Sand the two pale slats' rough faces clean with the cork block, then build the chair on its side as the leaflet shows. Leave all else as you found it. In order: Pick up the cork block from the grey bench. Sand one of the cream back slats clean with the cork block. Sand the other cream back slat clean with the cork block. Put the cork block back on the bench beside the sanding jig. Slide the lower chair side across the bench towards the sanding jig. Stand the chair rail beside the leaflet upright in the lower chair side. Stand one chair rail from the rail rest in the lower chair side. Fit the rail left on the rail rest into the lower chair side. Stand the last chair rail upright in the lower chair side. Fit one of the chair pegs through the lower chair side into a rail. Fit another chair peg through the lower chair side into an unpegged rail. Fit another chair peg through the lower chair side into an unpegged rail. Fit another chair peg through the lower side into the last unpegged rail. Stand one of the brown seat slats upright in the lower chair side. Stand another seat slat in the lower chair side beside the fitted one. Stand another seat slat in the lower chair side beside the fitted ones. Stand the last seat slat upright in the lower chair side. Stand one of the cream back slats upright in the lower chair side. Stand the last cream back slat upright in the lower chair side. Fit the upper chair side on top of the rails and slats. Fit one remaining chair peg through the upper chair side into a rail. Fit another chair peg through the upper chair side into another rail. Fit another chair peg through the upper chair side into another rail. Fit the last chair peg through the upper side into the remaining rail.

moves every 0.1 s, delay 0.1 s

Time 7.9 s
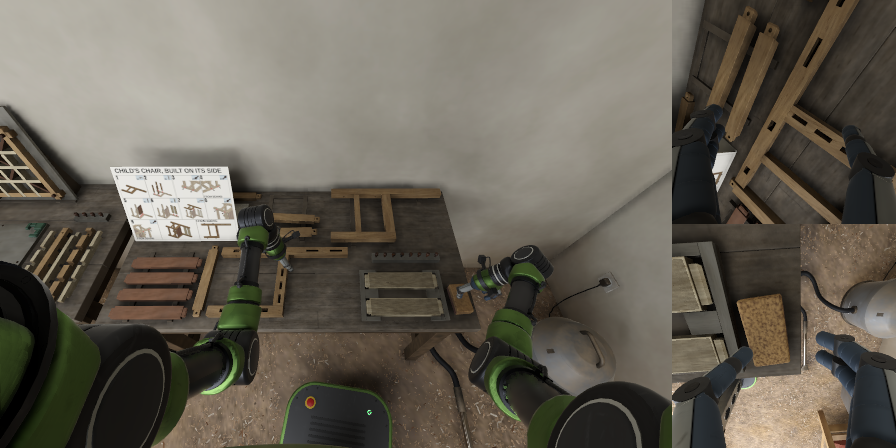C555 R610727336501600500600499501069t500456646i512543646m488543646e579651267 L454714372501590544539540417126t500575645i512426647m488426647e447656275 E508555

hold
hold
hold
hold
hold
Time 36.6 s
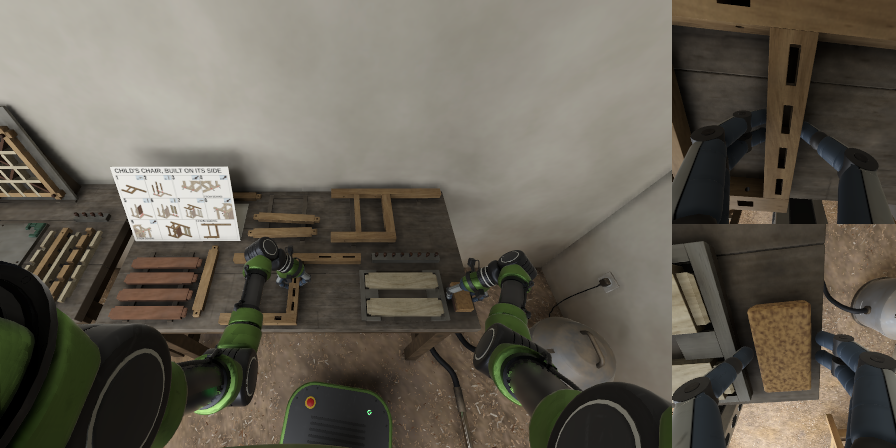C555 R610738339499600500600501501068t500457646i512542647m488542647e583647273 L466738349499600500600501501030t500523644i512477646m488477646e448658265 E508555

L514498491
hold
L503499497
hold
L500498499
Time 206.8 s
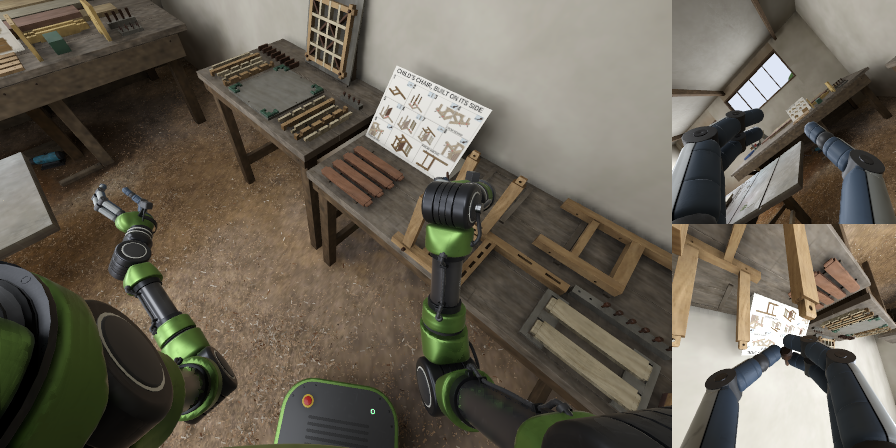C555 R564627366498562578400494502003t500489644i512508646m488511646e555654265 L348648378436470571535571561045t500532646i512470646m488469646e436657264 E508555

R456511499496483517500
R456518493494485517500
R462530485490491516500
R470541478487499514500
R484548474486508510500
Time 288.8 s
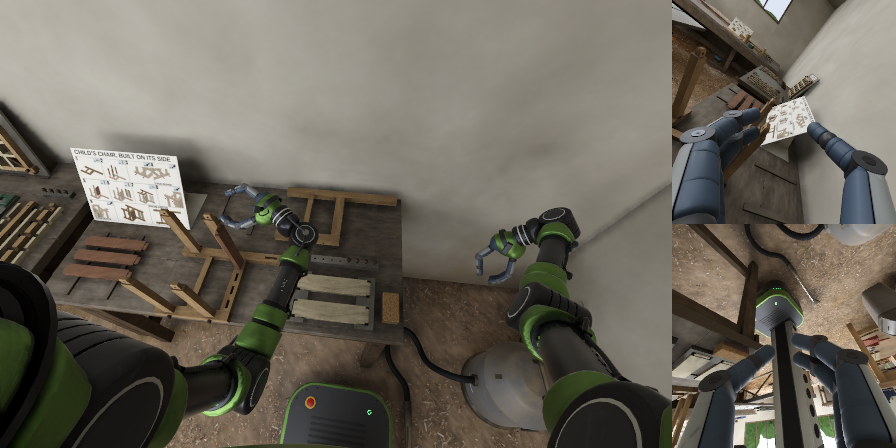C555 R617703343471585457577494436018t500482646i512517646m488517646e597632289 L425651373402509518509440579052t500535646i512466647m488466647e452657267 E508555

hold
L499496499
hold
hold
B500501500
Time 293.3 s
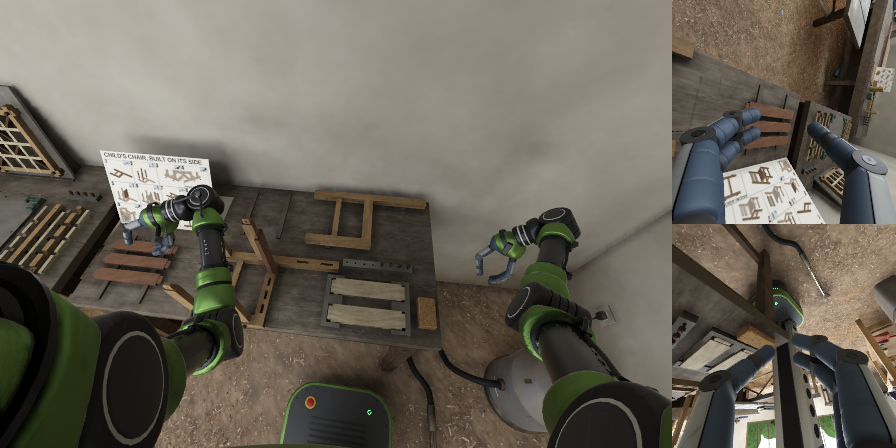C555 R617703343471585457577494436018t500482646i512517646m488517646e597632288 L362675349438573472426433488052t500535646i512466647m488466647e436652285 E508555

L457526483513484488500
L456527483513484488500
L457528482513484487500
L457529482514484487500
L457530482514484488500
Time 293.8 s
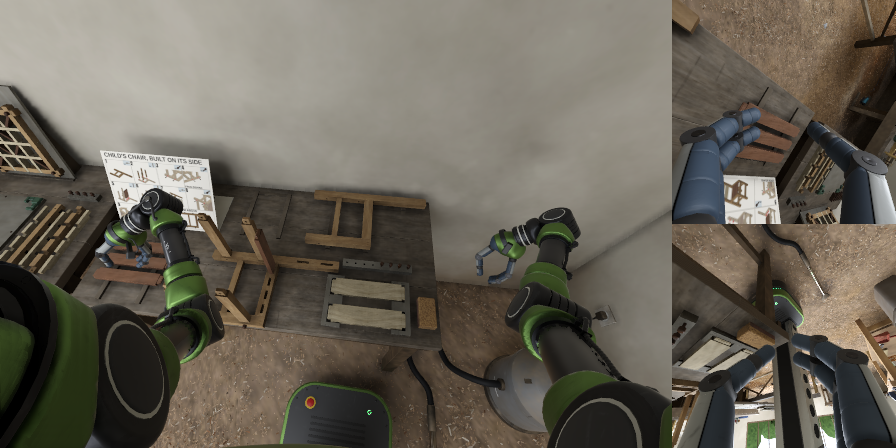C555 R617703343471585457577494436018t500482646i512517646m488517646e597632288 L342688341462589476422455456052t500535646i512466647m488466647e425648289 E508555

L457531482514484488500
L457532482513484488500
L459531483513484488500
L471522488509489492500
hold
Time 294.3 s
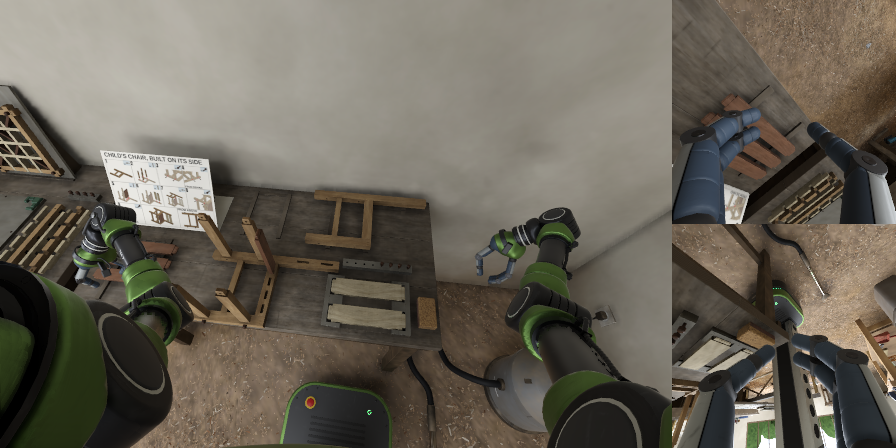C555 R618703343471585457577494436018t500482646i512517646m488517646e597632288 L327701335481597486429476434052t500535646i512466647m488466647e410640292 E508555

L497502497
hold
hold
hold
hold
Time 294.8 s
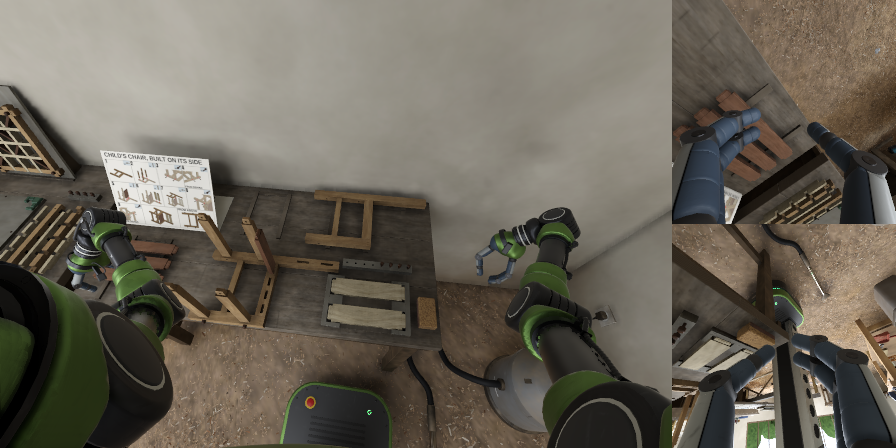C555 R617703343471585457577494436018t500482646i512517646m488517646e597632288 L326701335481597486429477433052t500535646i512466647m488466647e408640292 E508555

hold
B506505500
B516512500
B528521500
B538528501
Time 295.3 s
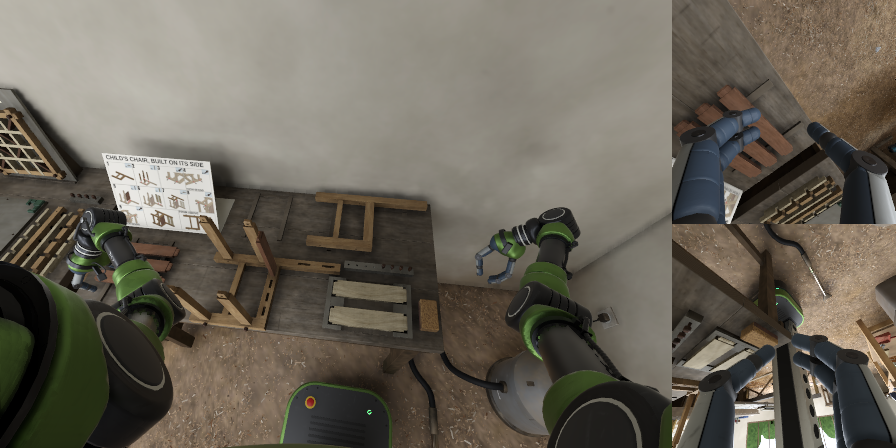C555 R617703345471586457577495436018t500482646i512517646m488517646e596632292 L326700337481597487429477433052t500535646i512466647m488466647e407640295 E508555

B545534501
B549536501
B549537500
B546535500
B540530500
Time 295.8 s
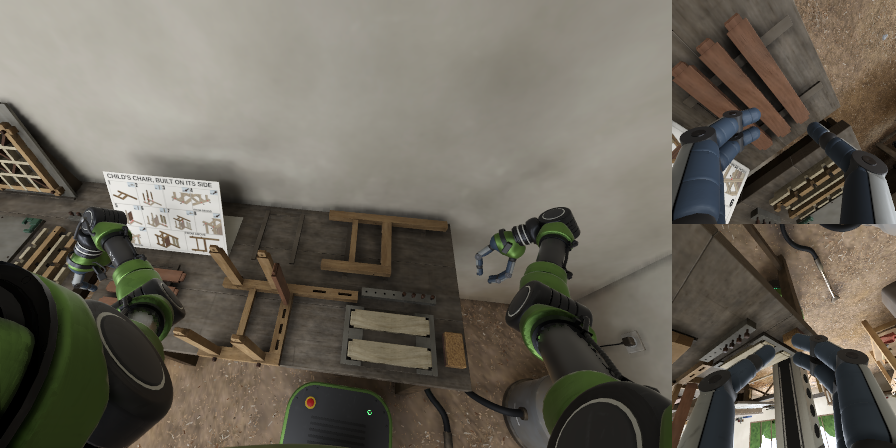C556 R618703342471585457577493436018t500482646i512517646m488517646e599632285 L327702334481597486429477434052t500535646i512466647m488466647e411640288 E508555

B532523501
B521516501
B510508500
L502497496
hold
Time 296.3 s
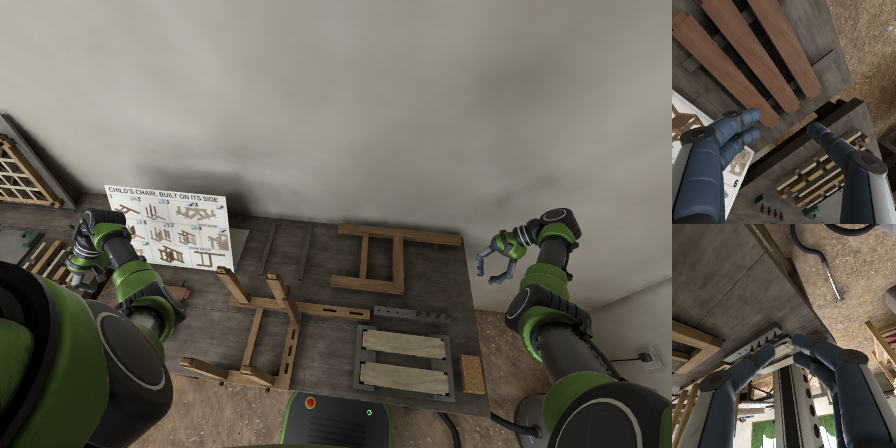C556 R618703342471586457577494436018t500482646i512517646m488517646e598633287 L327701334481597486429477433052t500535646i512466647m488466647e410640290 E508555

hold
hold
hold
hold
hold
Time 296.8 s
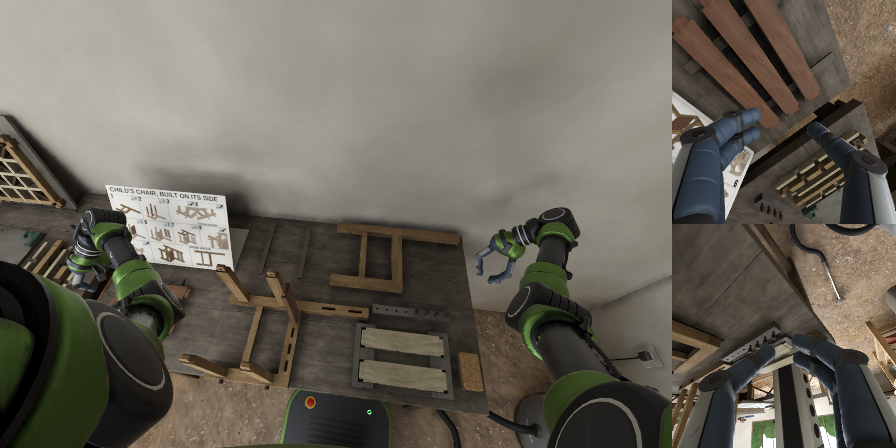C555 R618703343471585457577494436018t500482646i512517646m488517646e597632288 L327702335481597486429477433052t500535646i512466647m488466647e409640292 E508555

hold
hold
hold
hold
hold
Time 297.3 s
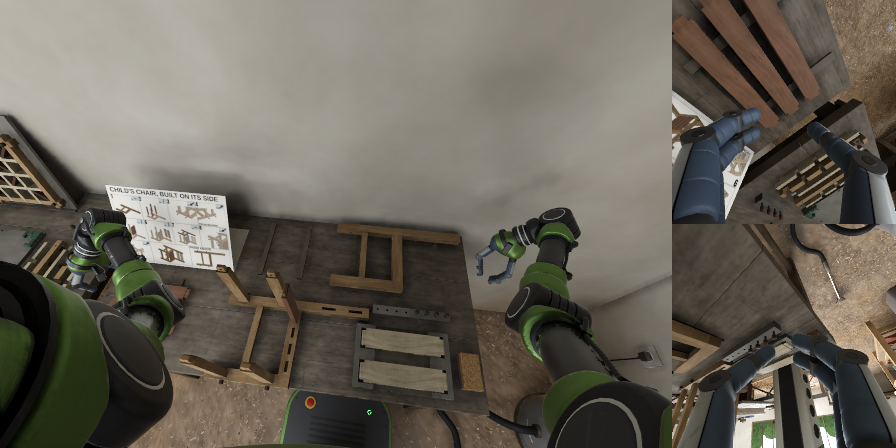C555 R617703343471585457577494436018t500482646i512517646m488517646e597632289 L326701335481597486429477433052t500535646i512466647m488466647e409640292 E508555

L507507492502494499500
L513514483504487497500
L519521476505482496500
L520522474506480496500
L520522475505480496500
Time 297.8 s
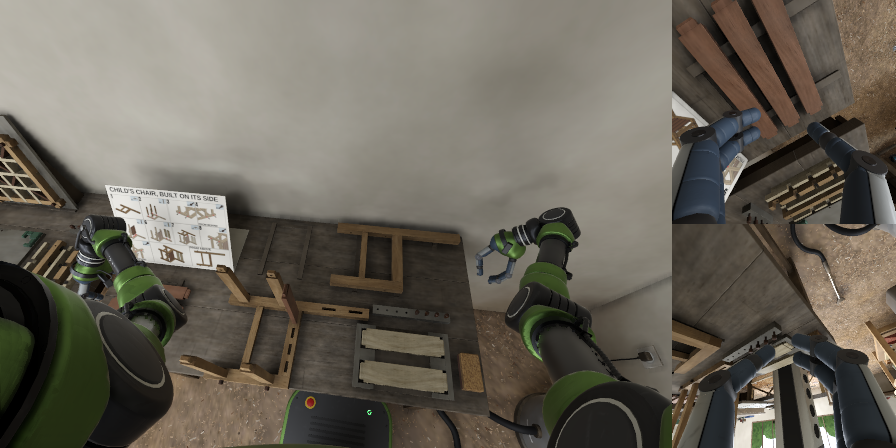C555 R618703343471585457577494436018t500482646i512517646m488517646e597632288 L332707329486598489441483421052t500535646i512466647m488466647e410642288 E508555

L520522475505480496500
L520522475505480496500
L520523475506480496500
L520522475506480496500
L520522474506480496500
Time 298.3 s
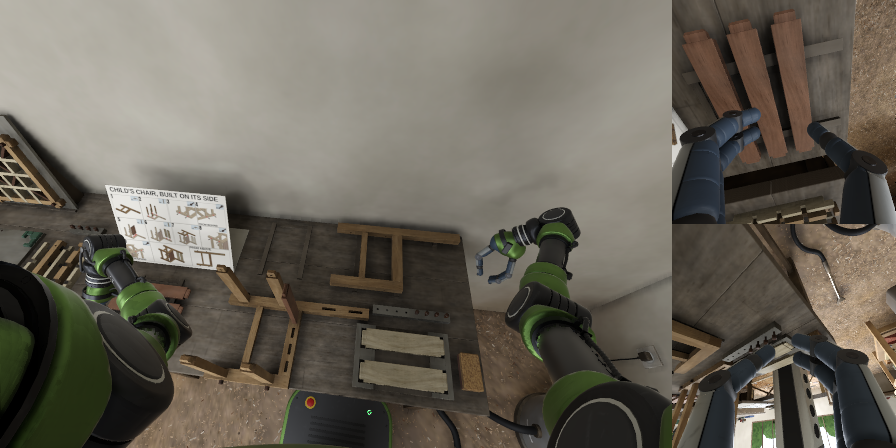C555 R618703343471585457577494436018t500482646i512517646m488517646e597632288 L340717319494600494466493406052t500535646i512466647m488466647e413646282 E508555

L520522474505480496500
L519521476505482496500
L514514483503487497500
hold
L502502497
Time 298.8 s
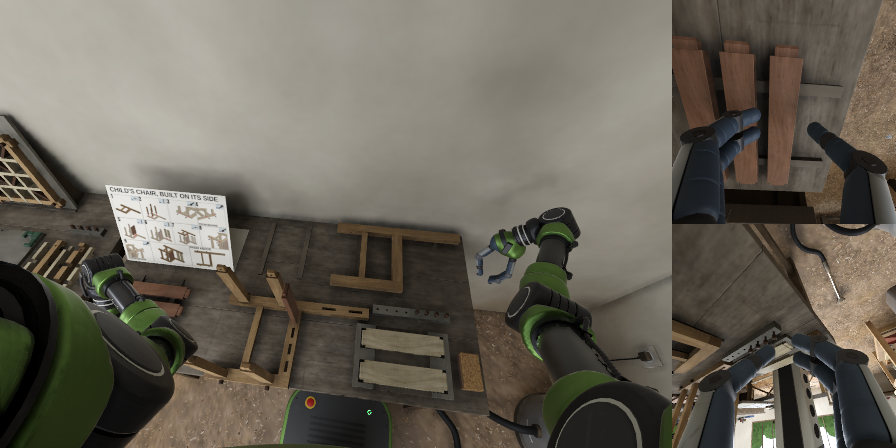C555 R617703343471585457577494436018t500482646i512517646m488517646e597632289 L347725311500600500488500401052t500535646i512466647m488466647e415649277 E508555

hold
hold
hold
L500508499501500500500
L500516498
L501523498
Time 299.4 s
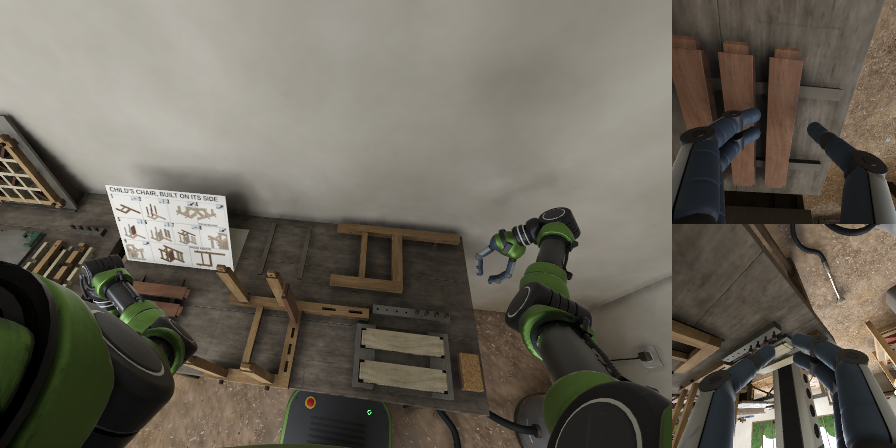C555 R617703343471585457577494436018t500482646i512517646m488517646e597632289 L347726311500600500489500401052t500535646i512466647m488466647e415649277 E508555

L500523499
L500519499
L500514498
L500508495
L500504494t500495500i500505500m500505500
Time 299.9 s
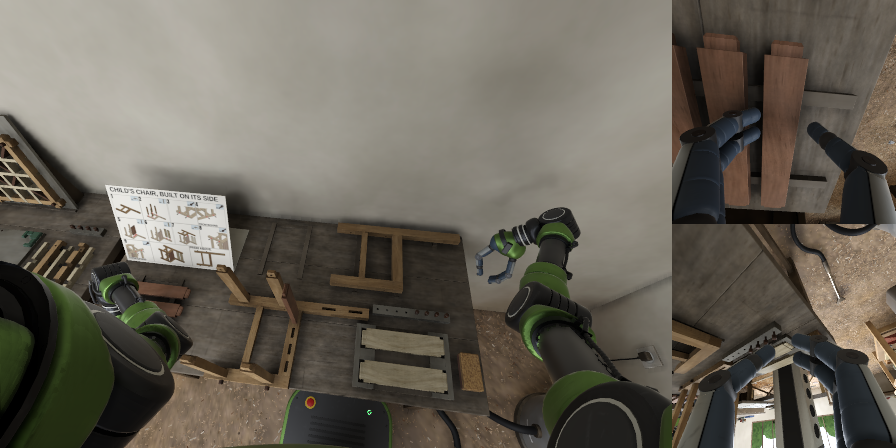C555 R618703343471585457577494436018t500482646i512517646m488517646e597632289 L347735310500600500489500401052t500535646i512466647m488466647e413648278 E508555

L500503495
L500505498t500495500i500506500m500506500
Lt500494500i500506500m500506500
L500503500t500494500i500506500m500506500
Lt500499500i500506500m500501500
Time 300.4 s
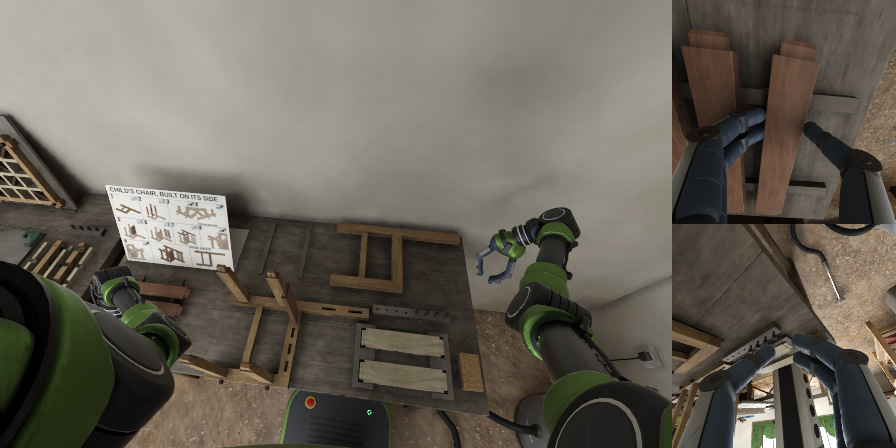C555 R617703343471585457577494436018t500482646i512517646m488517646e597632289 L347737310500600500489500401040t500529646i512473647m488472647e412647278 E508555

L500502499t500492497i500505498m500506498
Lt500480493i500514496m500515496
L500501499t500469487i500522492m500524492
Lt500468486i500524491m500525491
Li500525491m500526491
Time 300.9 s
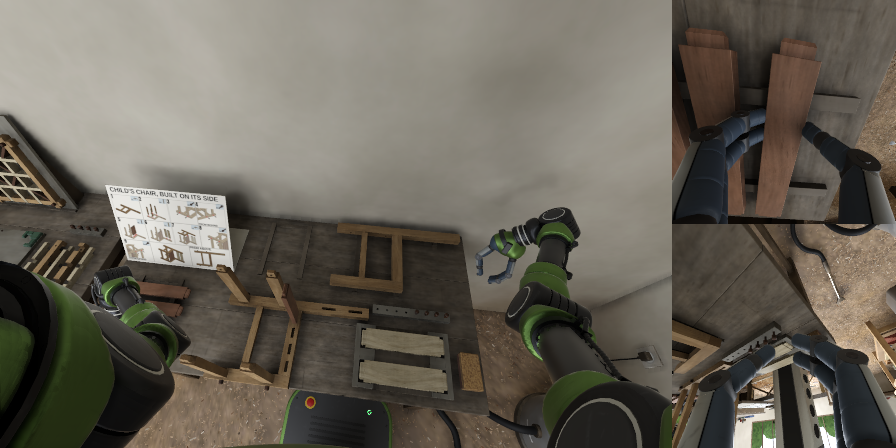C555 R617703343471585457577494436018t500482646i512517646m488517646e597632289 L347737310500600500489500401036t500526644i512474647m488473647e412647279 E508555

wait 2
L500496499
L500492499
L500485499
L500481499
L501484499
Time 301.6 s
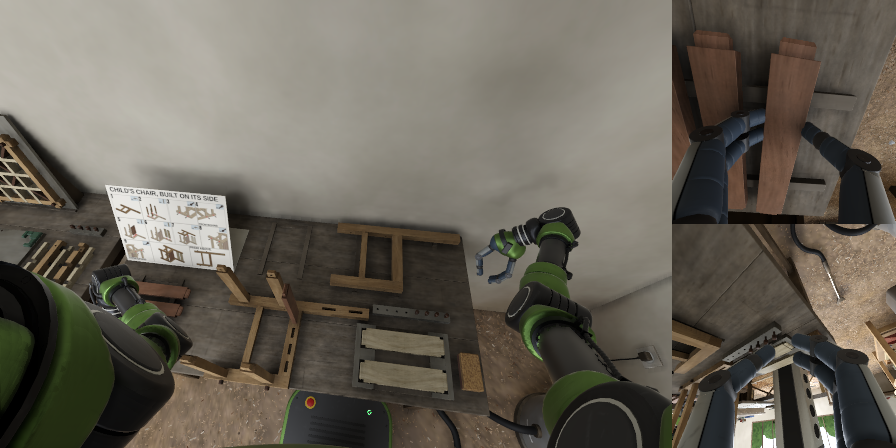C555 R618703343471585457577494436018t500482646i512517646m488517646e597632289 L347734310500600500489500401036t500526644i512474647m488473647e414648277 E508555

hold
hold
L500498499
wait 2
L488485501502500502500
L476470502503499503500
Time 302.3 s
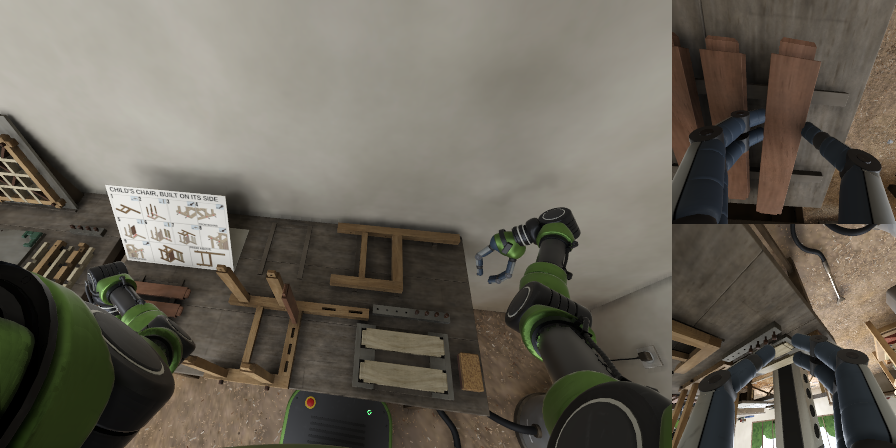C555 R618703343471585457577494436018t500482646i512517646m488517646e597632289 L347731310500600501489500401036t500526644i512474647m488473647e414649277 E508555

L463458504505499506500
L458455504507498509500
L456456505508498511500
L457457504508497511500
L469469503506498508500
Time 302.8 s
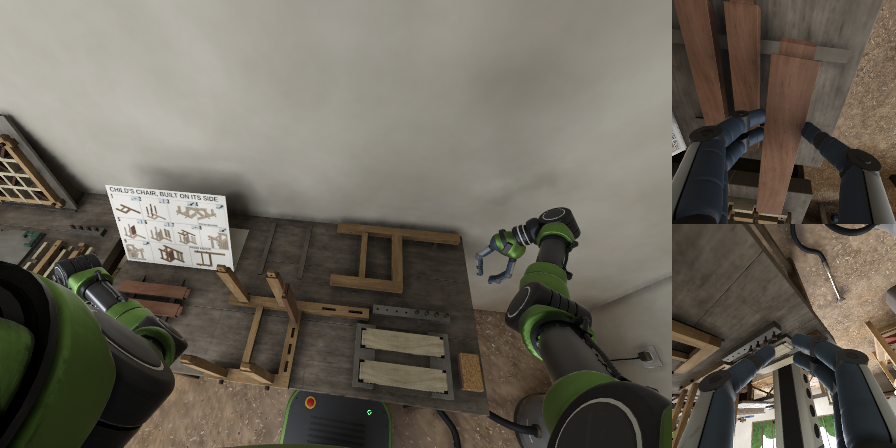C555 R618703343471585457577494436018t500482646i512517646m488517646e597632289 L329713312488599510491509401036t500526644i512474647m488473647e409647276 E508555

hold
hold
hold
hold
hold
hold
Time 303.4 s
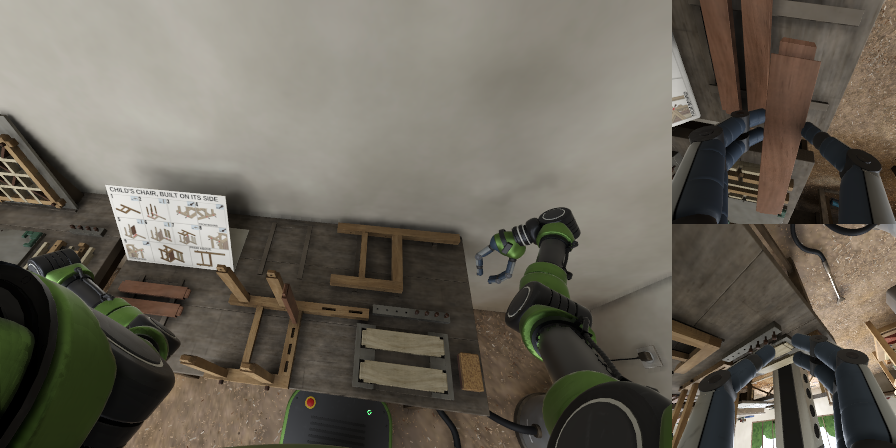C555 R618703343471585457577494436018t500482646i512517646m488517646e597632289 L325709313484598512491511401036t500526644i512474647m488473647e408646276 E508555

hold
L502499499
hold
hold
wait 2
Lt500470488i500526490m500526490 B496497500
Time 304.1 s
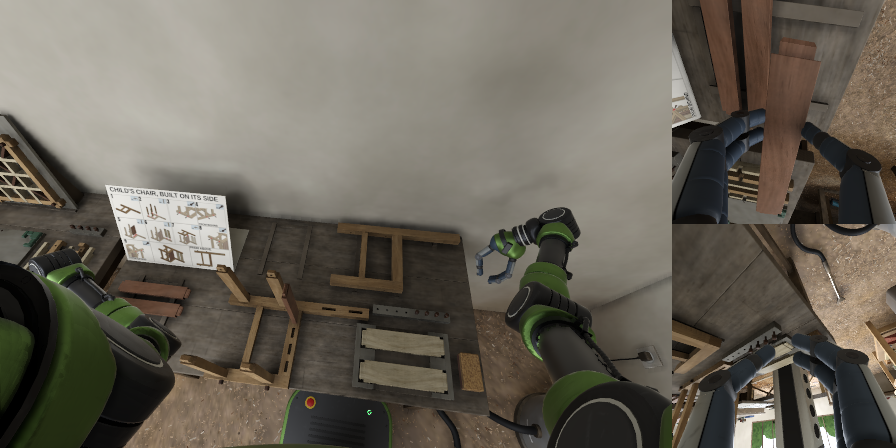C555 R618703343471585457577494436018t500482646i512517646m488517646e597632289 L325709313484598512491511401036t500526644i512474647m488473647e408646276 E508555

B488491500
B478484500
B469479500
L503495494501500501500 B461473500
B455468500
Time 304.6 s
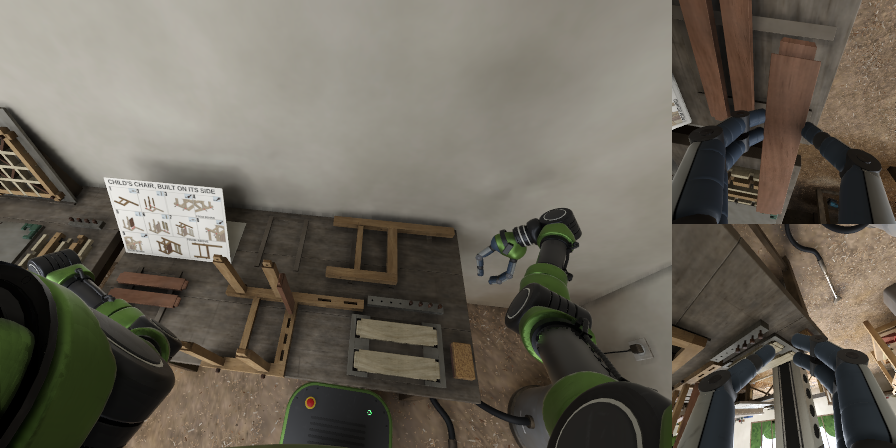C556 R618703342471585457577494436018t500482646i512517646m488517646e598633287 L326709311484598512491511401036t500526645i512474646m488473647e409646274 E508555

B450465500
B447463500
L500500501 B444461500
B444460500
B445461500
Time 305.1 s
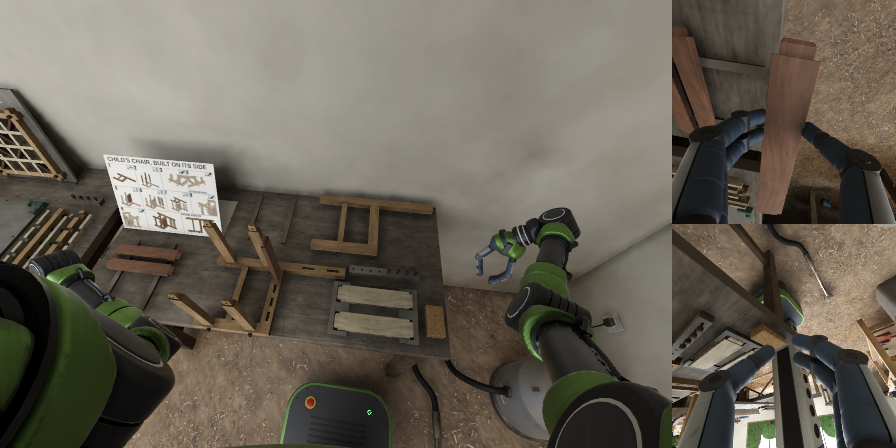C555 R618703343471585457577494436018t500482646i512517646m488517646e597632288 L325709312484598512491511401036t500526645i512474646m488473647e409646276 E508555

B447462500
B450465500
B456469500
B463474500
B471479500
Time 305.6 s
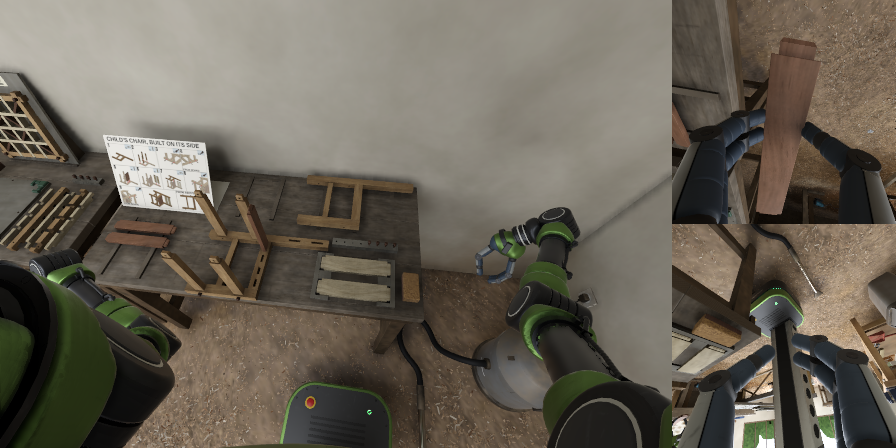C555 R617703344471586457577494436018t500482646i512517646m488517646e596632291 L325709314483598513491512401036t500526645i512474646m488473647e408646278 E508555

B479486500
B488492500
hold
hold
hold
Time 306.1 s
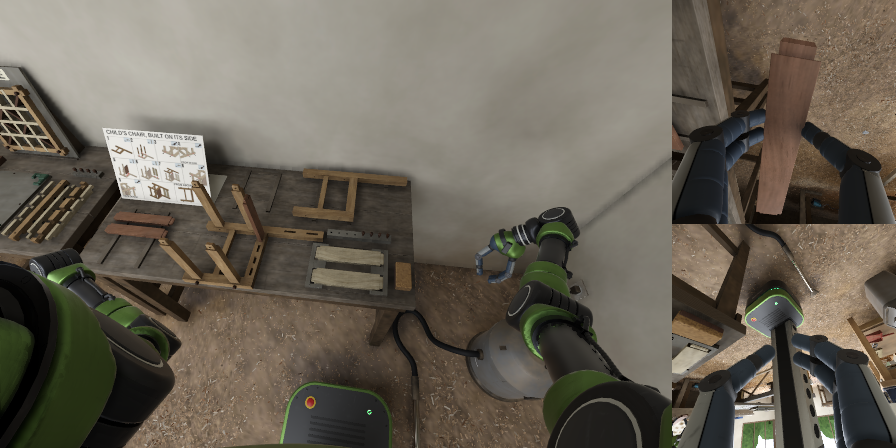C555 R617703344471585457577494436018t500482646i512517646m488517646e597632290 L325709313484598513491511401036t500526645i512474646m488473647e408646277 E508555

hold
hold
hold
hold
hold
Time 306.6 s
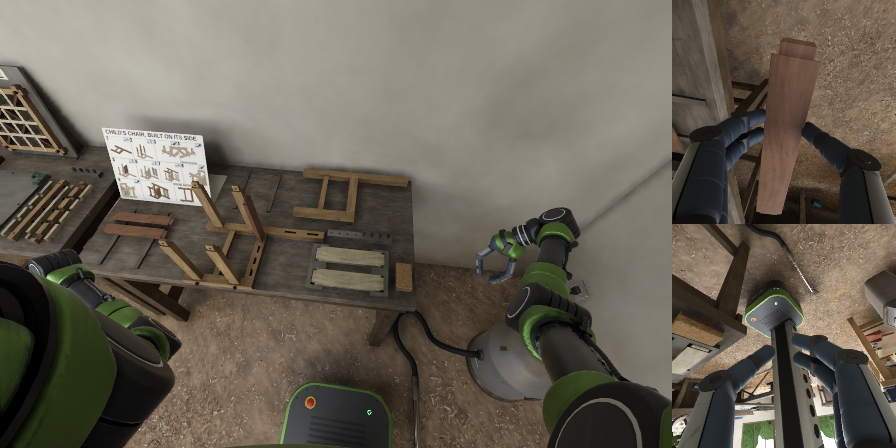C555 R617703343471586457577494436018t500482646i512517646m488517646e597632289 L325709313484598513491511401036t500526645i512474646m488473647e408646277 E508555

hold
L499491507496507502500
L498483514492513504500
L499475520489518505500
L501474522487519505500
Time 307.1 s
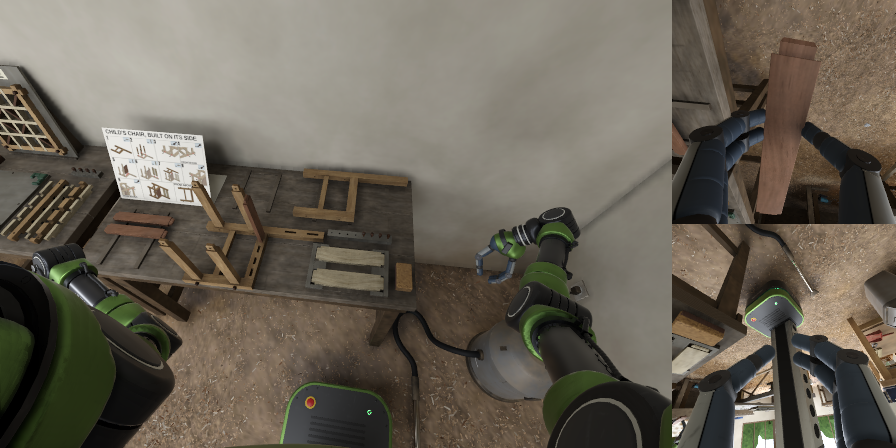C555 R618703343471585457577494436018t500482646i512517646m488517646e597632289 L325705316482598508479504402036t500526645i512474646m488473647e409646279 E508555

L505474522486520504500
L509475523485519504500
L512475523485519503500
L515475523484518503500
L517475523484518503500
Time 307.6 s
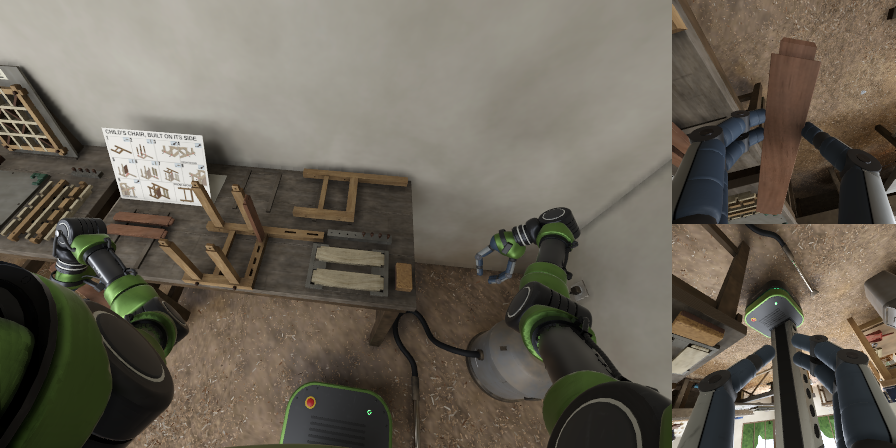C555 R618703343471585457577494436018t500482646i512517646m488517646e597632289 L328695326477597492453482413036t500526645i512474646m488473647e412644286 E508555

L519474523483517503500
L520471524483517503500
L519468525483517504500
L518463527483516505500
L516459529484516506500
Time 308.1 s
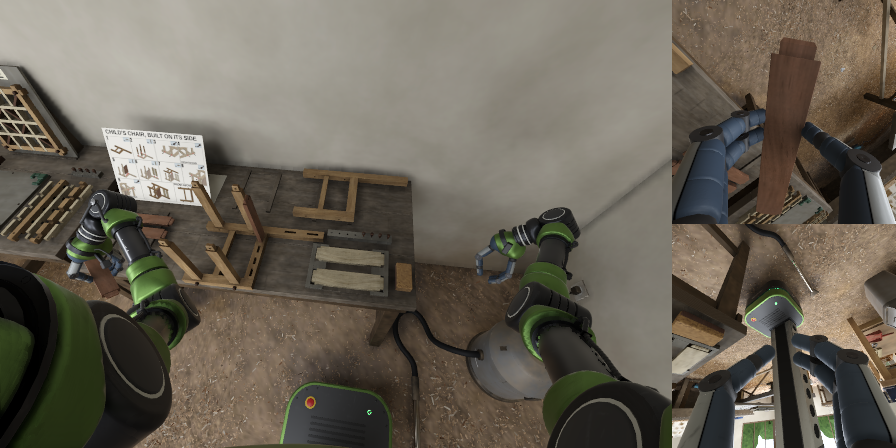C555 R618703343471585457577494436018t500482646i512517646m488517646e597632288 L335682336468591475435460435036t500526645i512474646m488473647e416643292 E508555

L514453532484516507500
L512448534484516509500
L511445535484515510500t500471489m500527490
L513444535484515510500
L519447533483514509500
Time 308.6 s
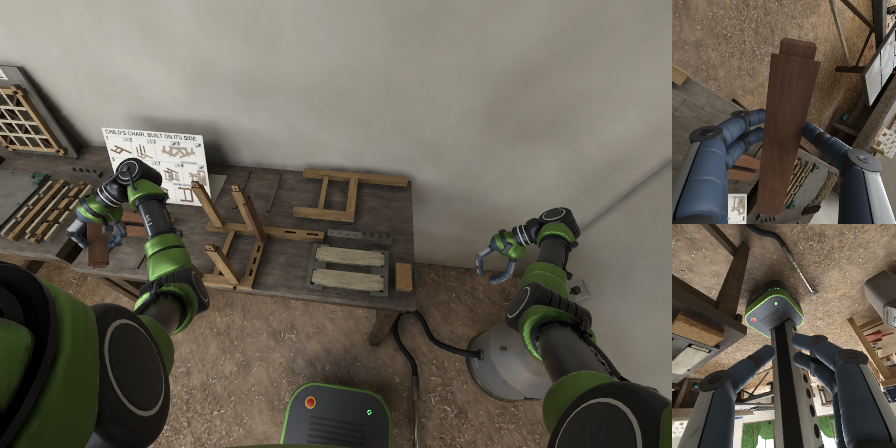C555 R617703343471585457577494436018t500482646i512517646m488517646e597632288 L340661351451579463430439463036t500526645i512475646m488473647e421639302 E508555

L526452531482513509500
L535462527481512508500
L543472524480511508500
L551483518479510506500
L557492514478509506500
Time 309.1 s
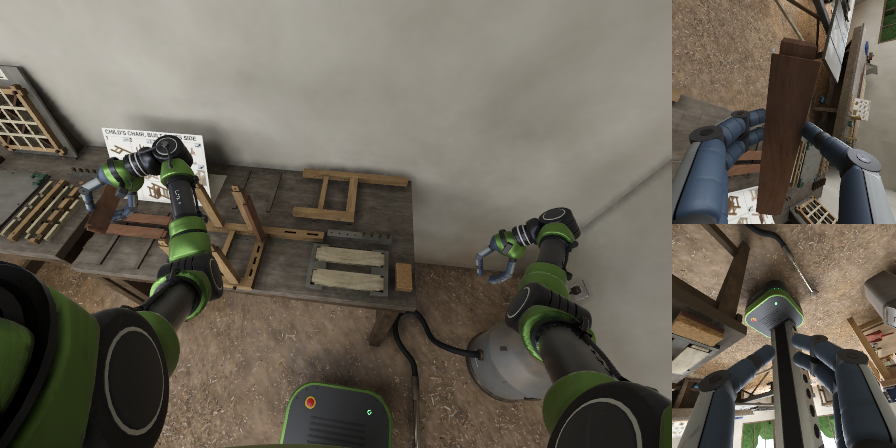C555 R617703343471585457577494436018t500482646i512517646m488517646e597632288 L357645363434558452434425499036t500526645i512475646m488473647e429637307 E508555

L561500509478509505500
L563506505478509505500
L564511501478509504500
L564514498478508504500
L562517496478508505500
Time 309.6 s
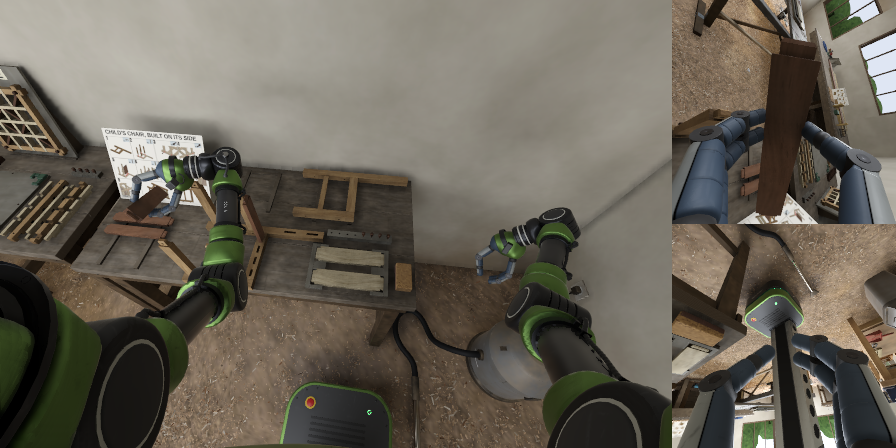C555 R617703343471585457577494436018t500482646i512517646m488517646e597632288 L384648365424537446441426532036t500526645i512475646m488473646e442642304 E508555

L560519495478509505500
L556521495479510505500
L552522495480511505500
L547522495480512506500
L543523497480513506500
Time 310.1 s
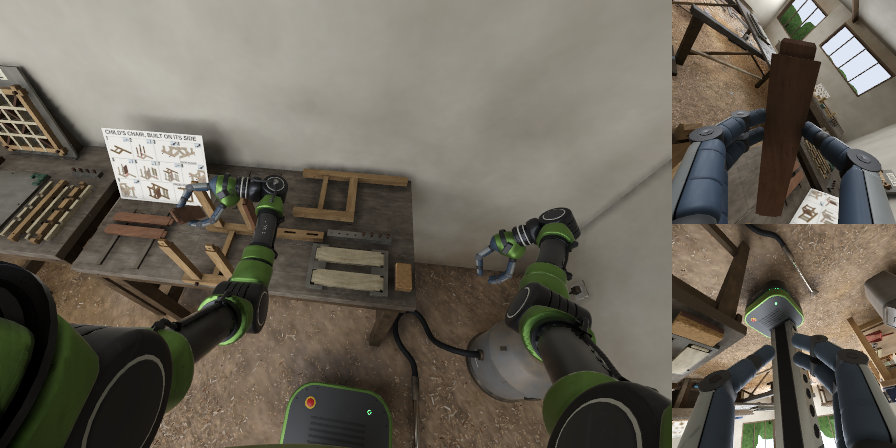C555 R617703343471585457577494436018t500482646i512517646m488517646e596632288 L405655364415516450453435559036t500526645i512475646m488473646e452647295 E508555

L539524500481513505500
L535525503482514504500
L531526507482515504500
L527527509482516503500
L524529512482516502500
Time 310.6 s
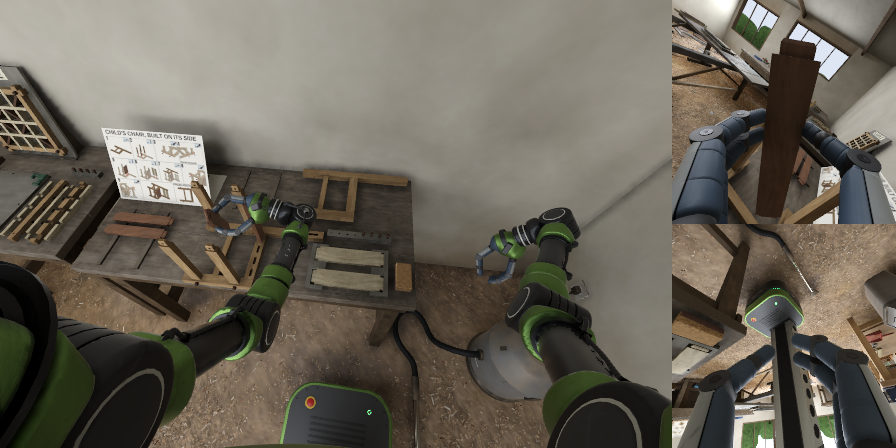C555 R617703343471585457577494436018t500482646i512517646m488517646e596632288 L420666367405498467472452583036t500527645i512475646m488473646e457650289 E508555

L522530515483517501500
L520532518483517500500
L519534520484518499500
L518536521484518497500
L517538520484517496500
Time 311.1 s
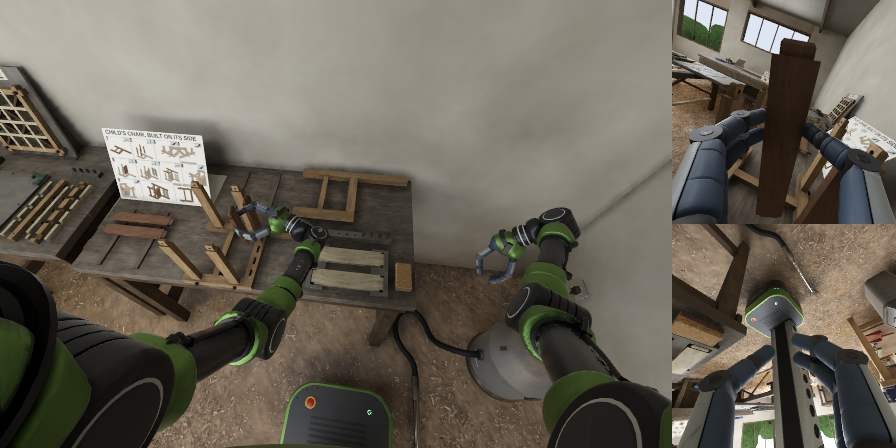C555 R617703343471585457577494436018t500482646i512517646m488517646e596632288 L429680375401492493495475597036t500527645i512475646m488473646e460650288 E508555

L508536518486515496500
L499530514489511497500
L495519508494507498500
L496509503
hold
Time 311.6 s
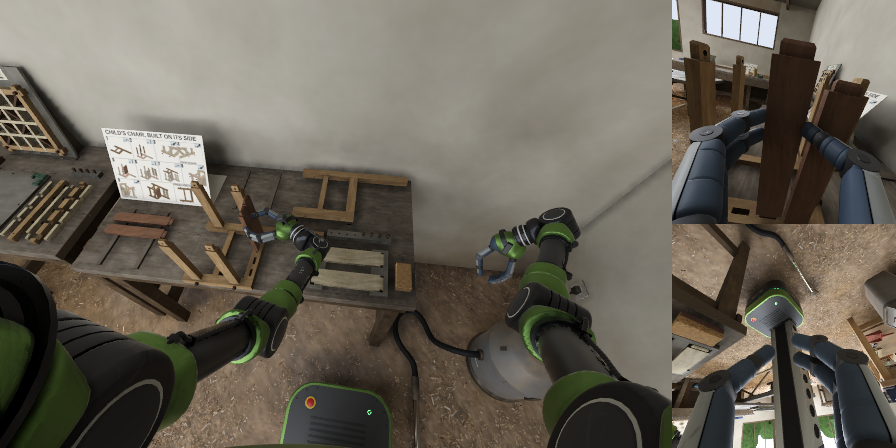C555 R617703343471585457577494436018t500482646i512517646m488517646e596632288 L430691381400496509509489599036t500527645i512475646m488473646e460650289 E508555

L498500499
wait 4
L498498499
hold
hold
L498499499
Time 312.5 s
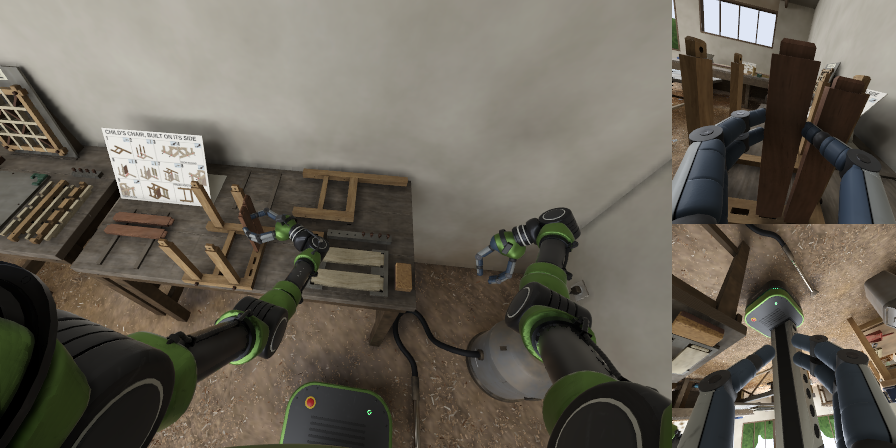C555 R617703343471585457577494436018t500482646i512517646m488517646e596632288 L430691382400497509510489599036t500527645i512475646m488473646e460650288 E508555

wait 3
L499500499
L498502499
L498504498
L498505499
L498506499
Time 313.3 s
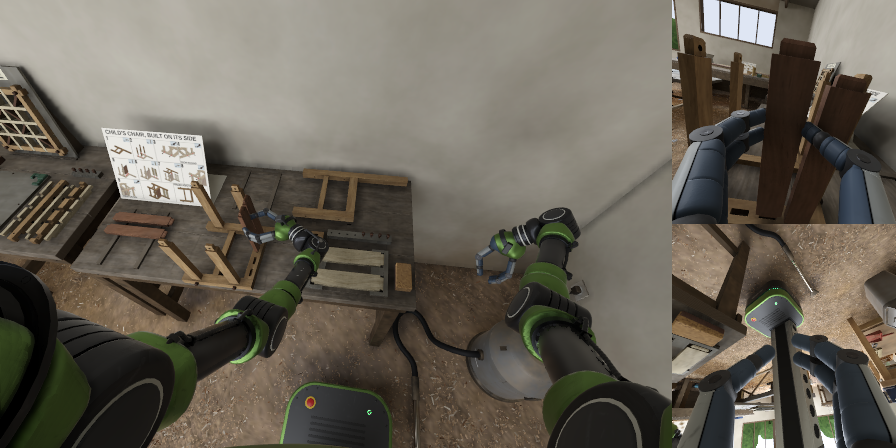C555 R617703343471585457577494436018t500482646i512517646m488517646e596632288 L429692382401496509510489599036t500527645i512475646m488473646e460650289 E508555

L498506499
L498506499
L499506499
L499506499
L499506499
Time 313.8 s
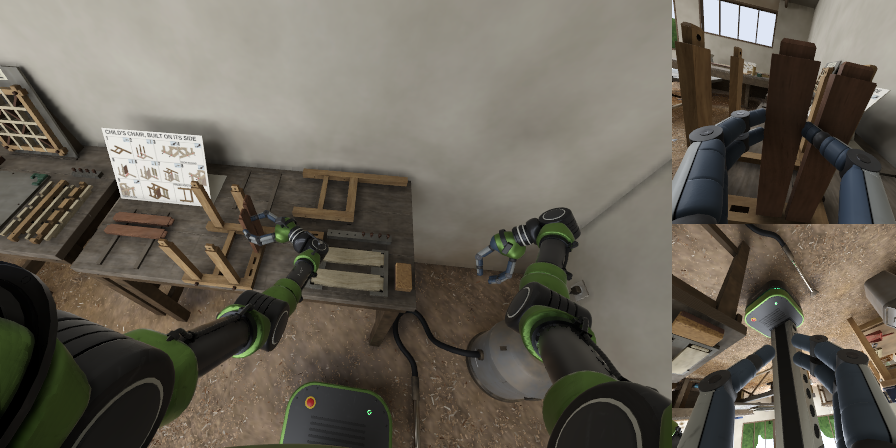C555 R617703343471585457577494436018t500482646i512517646m488517646e596632288 L429695382401496509510489599036t500527645i512475646m488473646e461648293 E508555

L499505499
L498503499500500499500
L498499498
hold
hold
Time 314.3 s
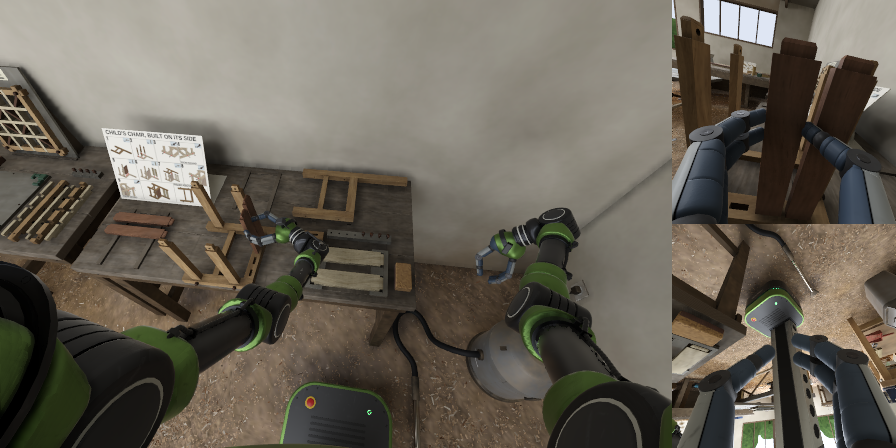C555 R617703343471585457577494436018t500482646i512517646m488517646e596632289 L429696382400497509510489599036t500527645i512475646m488473646e461648294 E508555

L499499499500500500500
hold
hold
hold
L499499497t500478493i500520493m500520493
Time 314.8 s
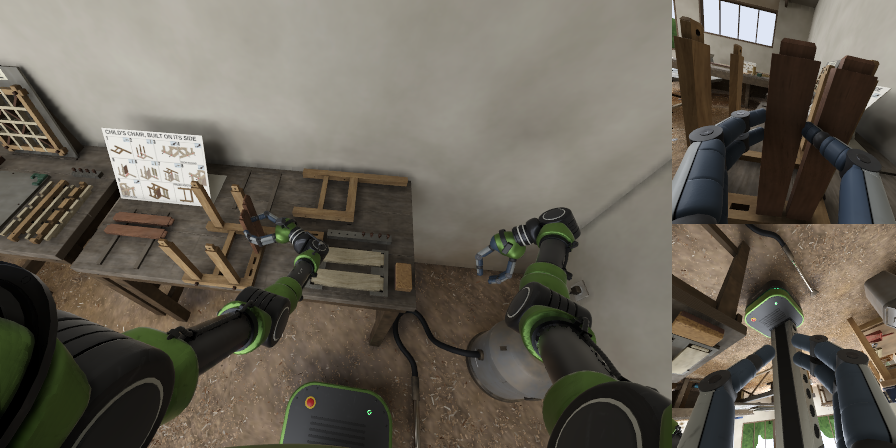C555 R617703343471585457577494436018t500482646i512517646m488517646e596632288 L429696382401496509510489599036t500527645i512475646m488473646e461648293 E508555

Lt500492498i500507498m500507498
L498499497t500501500i500499500m500499500
Lt500502500i500498500m500498500
Lt500503500i500497500m500497500
Lt500503500i500496500m500496500
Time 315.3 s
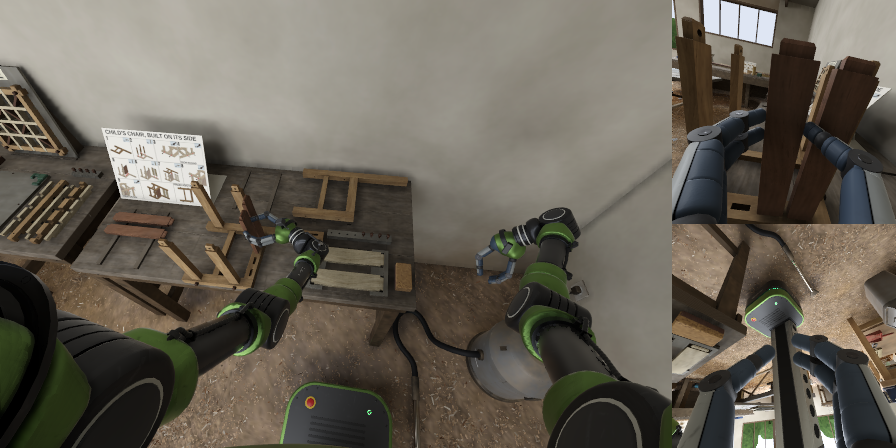C555 R617703343471585457577494436018t500482646i512517646m488517646e596632288 L429696381401497509510489599041t500530645i512472647m488471646e461648292 E508555

Lt500506500i500494500m500495500
hold
hold
L511500497
L523499496501500499500
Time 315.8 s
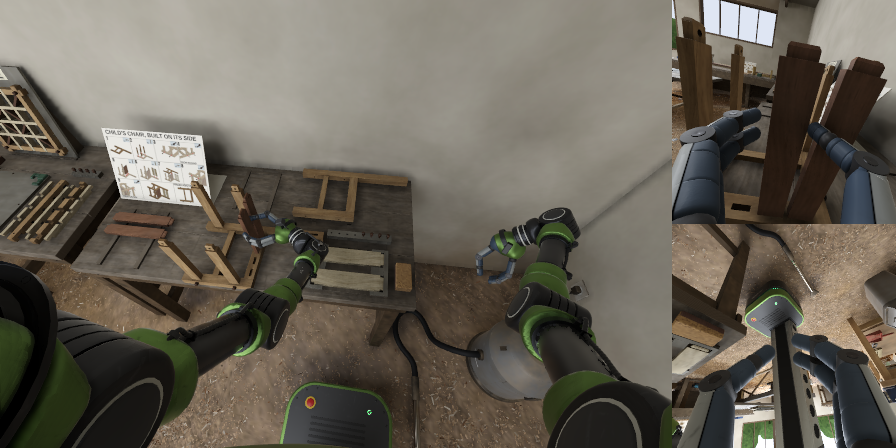C555 R617703343471585457577494436018t500482646i512517646m488517646e596632288 L429696381400496509510489599052t500535645i512467647m488466646e461648292 E508555

L528492496506500497500
L524481497512500496500t500499500
L513466498517500494500
L504454498519500494500
L495445498519500494500
